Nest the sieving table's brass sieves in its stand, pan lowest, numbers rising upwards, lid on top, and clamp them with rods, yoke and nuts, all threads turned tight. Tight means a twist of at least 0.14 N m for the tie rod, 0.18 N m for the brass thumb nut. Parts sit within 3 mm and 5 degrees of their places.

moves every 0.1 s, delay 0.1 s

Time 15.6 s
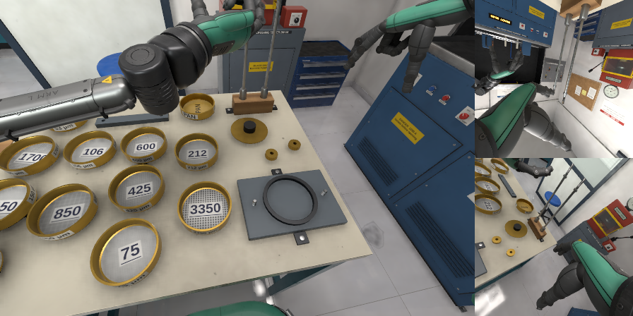C551 R573544347500600500435500576096t515488623i524605624m506606625r490540566l479539560e624538266 L498519357496447585412462471096t515512623i523396625m506394625r490460566l478461560e405539271

L499501500499499499500t500496501i500504500m500504500
L498502500498498497500t500491501i500509500m500509500
L496504499495497494500t500489501i500510500m500512500
L494506499493496492500t500487500i501507499m500512500
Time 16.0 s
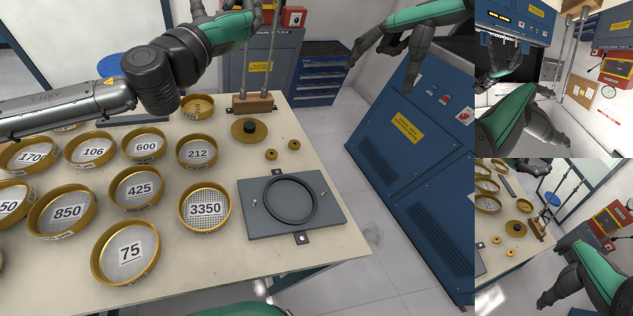C551 R573544347500600500435500576096t515488623i524605624m506606625r490540566l479539560e624538266 L497520357492449586411464471088t515505624i523404626m506400625r490460566l478461560e405539271

L492507499491494489500t500488500i501508499m500512500
L491509500489493487500t500488500i500511500m500512500
L491510500488493486500t500487500i500512500m500512500
L490510500488493486500t500488500i500512500m501512500
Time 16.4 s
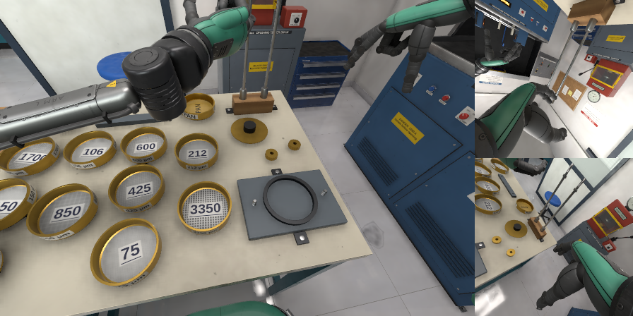C551 R573544347500600500435500576096t515488623i524605624m506606625r490540566l479539560e624538266 L493524357477464591409475467059t515490624i524416625m506416625r490460566l479461560e406542271

L490510500488492486500t500490500i500512500m501512500
L490510500489492486500t500491500i500512500m500512500
L490509501489493486500t500491500i500505500m500505500
L490509502488493486500t500495500i500506500m500505500e504502502
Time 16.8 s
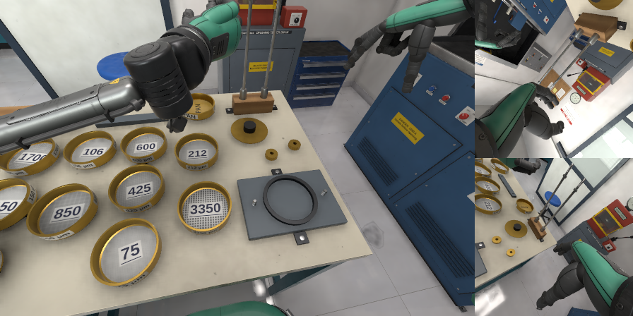C551 R573544347500600500435500576096t515488623i524605624m506606625r490540566l479539560e624538266 L488529357462486591409488460031t515477624i524431626m506432625r490460566l479461560e408545272

L491510503488492486500t500497500m500504500
L492509503488492486500t500497499i500502499m500502499
L492510504488493487500t501484496i499508498m499508497r500500498l500500498
L491510505489493487500t500499500i500501500m500501500r500501500l501500500
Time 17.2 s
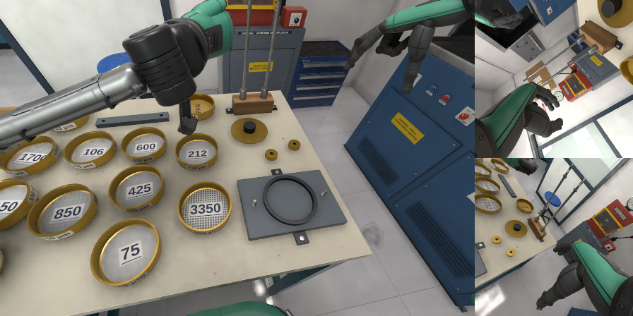C551 R573544347500600500435500576096t515488623i524605624m506606625r490540566l479539560e624538266 L483535359451514586413500451017t515468623i524437625m506437624r490459566l478461559e411547274

L492510505489492486500t501491498i499505499m500505499r500500499l501500499
L493510506488492486500t499506502i500497501m500497502r500500501l500500501
L494510508488493486500m500497501
L494511509488493486500
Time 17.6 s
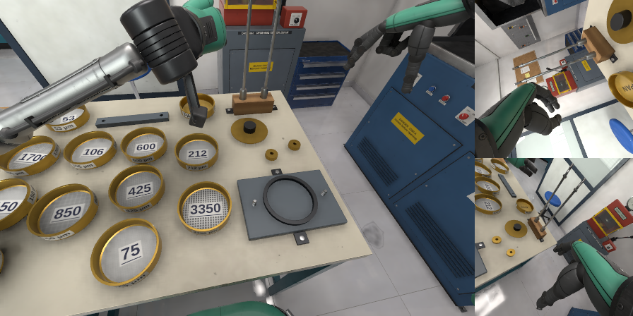C551 R573544347500600500435500576096t515488623i524605624m506606625r490540566l479539560e624538266 L480540361447535577419507442013t515466624i523438625m506438625r490460566l479461559e414549275

L494511509488493486500
L495511510489493486500
L495511511489492486500
L496512512488492486500
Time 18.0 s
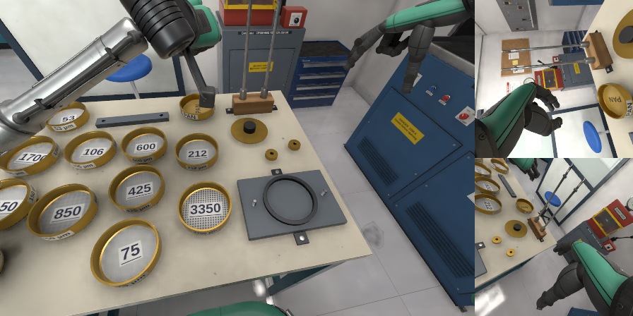C551 R573544347500600500435500576096t515488623i524605624m506606625r490540566l479539560e624538266 L478546365450558564428512432019t515470624i523436625m506436625r490460566l478461560e418550276

L497512513488493486500
L497512514489493486500
L498512515489493486500
L499513516489493486500
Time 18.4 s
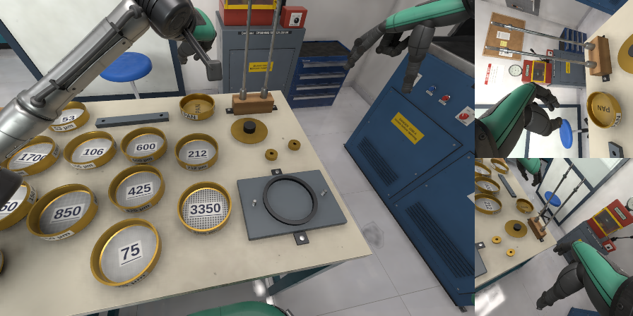C551 R573544347500600500435500576096t515488623i524605624m506606625r490540566l479539560e624538266 L477552370457578547439513422019t515470624i523436625m506436625r490460566l478461560e423551279

L499513517489493486500
L499513518489493486500
L499513518488493486500
L499514517488493486500
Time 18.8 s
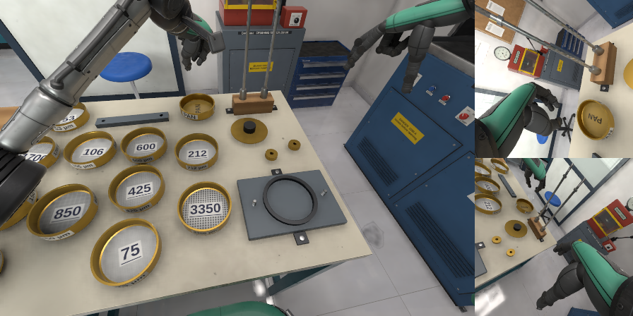C551 R573544347500600500435500576096t515488623i524605624m506606625r490540566l479539560e624538266 L477558377471592528450511414019t515470624i523436625m506436625r490460566l478461560e430550281

L499514517489492486500
L498513517489492486500
L499511514489493486500
L499511511490493488500
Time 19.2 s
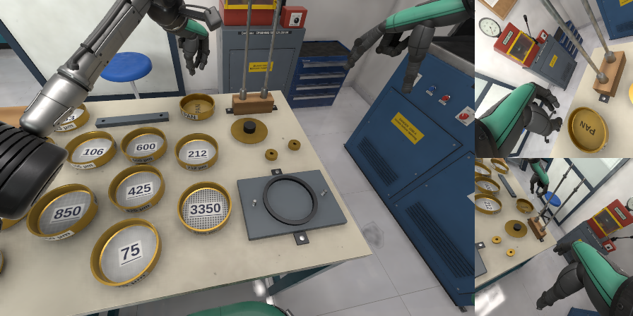C551 R573544347500600500435500576096t515488623i524605624m506606625r490540566l479539560e624538266 L477565383489599509462504408019t515470624i523436625m506436625r490460566l478461560e438546284

L499518510494495492500
L499524509497498496500e506496501
L499523506e501500500
L499515503e498502499
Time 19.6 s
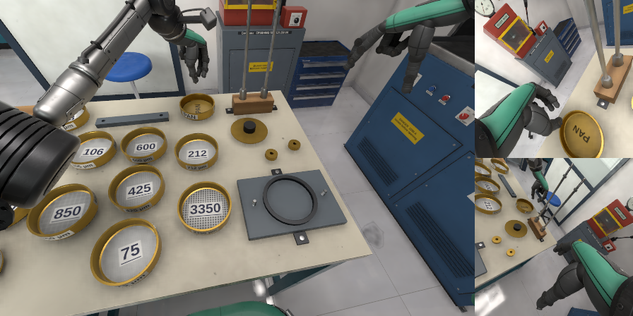C551 R573544346500600500435500576096t515488623i524605624m506606625r490540566l479539560e624538266 L477574387499600500467499405019t515470624i523436625m506436625r490460566l478461560e444542286

L500507500e497503499
Le498501499
hold
L500500500
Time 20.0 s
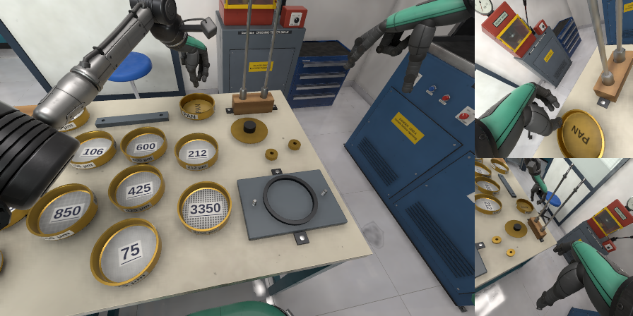C551 R573544347500600500435500576096t515488623i524605624m506606625r490540566l479539560e624538266 L477576387499600500467500405019t515470624i523436625m506436625r490460566l478461560e443542286

hold
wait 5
L500499500
hold
L500499499
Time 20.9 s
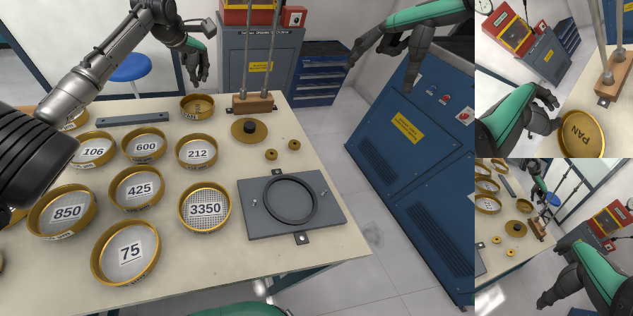C551 R573544347500600500435500576096t515488623i524605624m506606625r490540566l479539560e624538266 L477576387499600500467500405019t515470624i523436625m506436625r490460566l478461560e443542286

hold
hold
L501503500
L502507500
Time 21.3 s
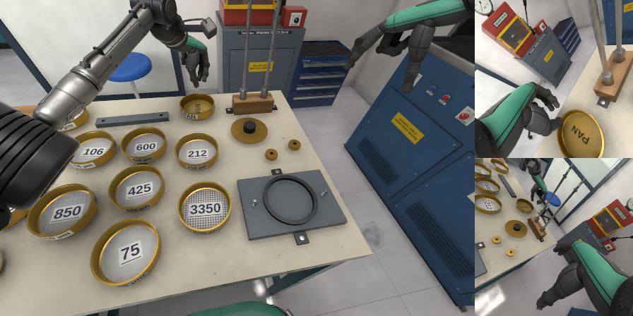C551 R573544347500600500435500576096t515488623i524605624m506606625r490540566l479539560e624538266 L477576387499600500467500405019t515470624i523436625m506436625r490460566l478461560e443542286

L504514500
L506519500
L506520500
L504518500t500497500i500503500m500503500e499504499
